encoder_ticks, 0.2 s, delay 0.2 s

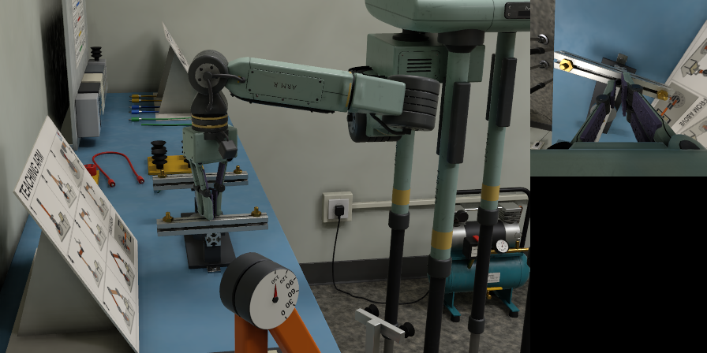R joints -88 107 80 94 72 98 -118, 629 321 964, 0 0 -100, 94 34 0, 8. Torso joints 619. Base. Camera 740 1611 1452, -15 -94 -32, -99 16 1
1045,3267,2961,3120,2871,3162,701,8,619,0,0,2048

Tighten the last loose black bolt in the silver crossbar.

1044,3235,2932,3127,2896,3195,1322,0,618,0,0,2048
